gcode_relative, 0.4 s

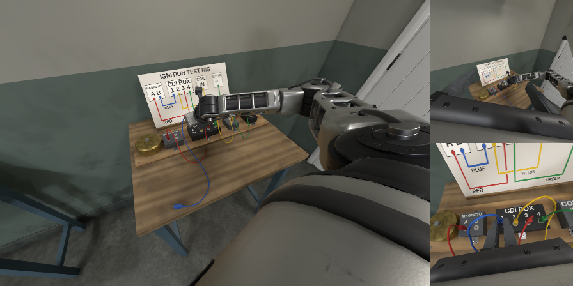R 545 -313 122, 69 -14 -71, -17 -99 3, 11. L 279 92 546, 60 -78 -18, -80 -58 -17, 110. Base. Head -40 45. Camera 102 -52 500, 54 -46 -71, -65 -76 0

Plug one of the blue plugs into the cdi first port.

T1 G91 G1 X11.5 Y-0.4 Z-24.0 A1.2 B-0.7 C-0.6 S0.0
